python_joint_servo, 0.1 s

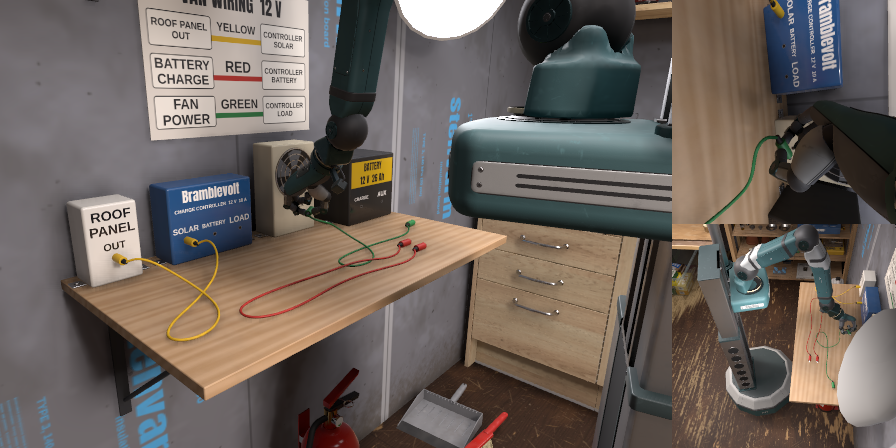R joints 25 48 119 -32 -48, 535 -233 67, 6 -52 -85, 98 21 -5, 2, tips 18 34 106, 19 58 108, 7 44 68. Torso joints 786. Base. Camera 32 614 322, 44 -85 -27, -89 -46 1
arm.servo_j([0.428, 0.844, 2.083, -0.562, -0.838])
arm.gripper.move(0.002)
arm.move_thumb(0.018, 0.034, 0.106)
arm.move_index(0.019, 0.058, 0.108)
arm.move_middle(0.007, 0.044, 0.068)
torso.move(0.786)
base.move(0.000, 0.000, 0.000)

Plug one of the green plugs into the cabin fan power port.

arm.servo_j([0.413, 0.794, 2.053, -0.387, -1.065])
arm.gripper.move(0.000)
arm.move_thumb(0.019, 0.044, 0.101)
arm.move_index(0.021, 0.047, 0.101)
arm.move_middle(0.007, 0.044, 0.066)
